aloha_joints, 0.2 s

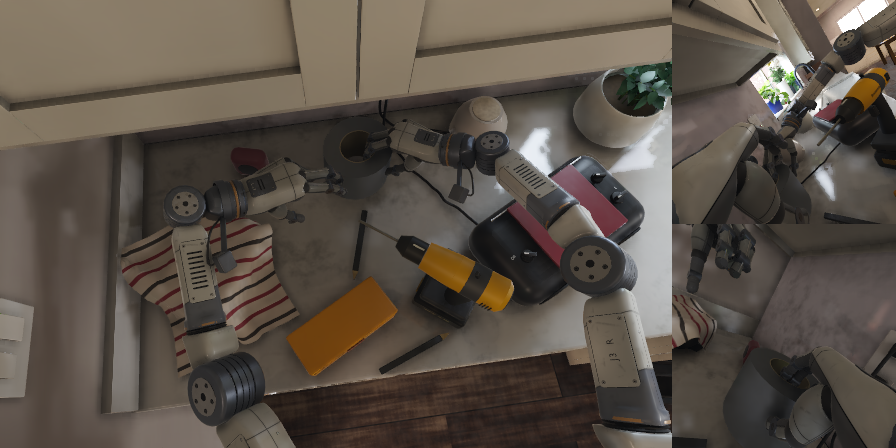R joints 94 19 -133 38 -151 -42 -86, 661 -58 1035, 21 52 -83, 62 59 52, 35, tips 14 18 124, 23 71 125, 6 67 124, -10 43 56, -22 42 51. L joints 80 24 -45 35 120 -87 -68, 566 87 1132, -1 -56 -83, -15 82 -55, 79, tips 15 0 124, 24 -94 126, 6 -94 125, -10 -40 66, -21 -39 59. Torso joints 613. Camera 258 119 1833, 35 -7 -93, -27 -96 -3
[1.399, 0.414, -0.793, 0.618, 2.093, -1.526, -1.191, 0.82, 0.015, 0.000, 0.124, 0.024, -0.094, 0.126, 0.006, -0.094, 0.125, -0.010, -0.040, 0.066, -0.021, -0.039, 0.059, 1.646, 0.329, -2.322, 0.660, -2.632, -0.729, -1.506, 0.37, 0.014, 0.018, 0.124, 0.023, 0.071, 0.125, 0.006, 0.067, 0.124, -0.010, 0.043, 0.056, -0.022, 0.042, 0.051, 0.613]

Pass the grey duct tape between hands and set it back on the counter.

[1.398, 0.415, -0.793, 0.623, 2.092, -1.525, -1.188, 0.82, 0.015, 0.001, 0.124, 0.024, -0.094, 0.126, 0.006, -0.094, 0.125, -0.010, -0.040, 0.066, -0.021, -0.039, 0.060, 1.660, 0.333, -2.317, 0.765, -2.607, -0.520, -1.517, 0.21, 0.018, 0.046, 0.117, 0.022, 0.057, 0.122, 0.006, 0.056, 0.121, -0.010, 0.043, 0.056, -0.021, 0.041, 0.051, 0.613]
